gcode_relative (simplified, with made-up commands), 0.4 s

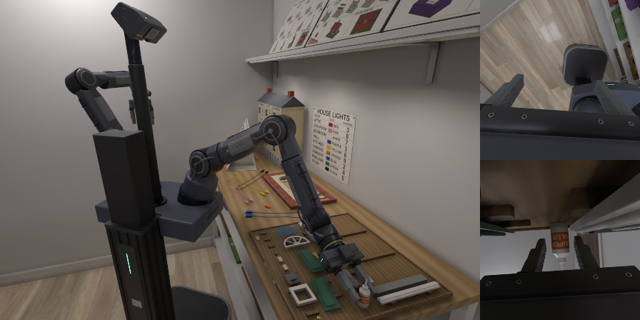R -214 -772 926, -68 -59 -43, 66 -75 0, 43. L 321 310 1231, 0 0 -100, 0 -100 0, 110. Base. Camera -807 -672 1471, 89 34 -32, 34 -94 -3

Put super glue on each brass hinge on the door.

T1 G91 G1 X0.7 Y-0.2 Z0.1 A-0.3 B-0.1 C0.0 S36.9
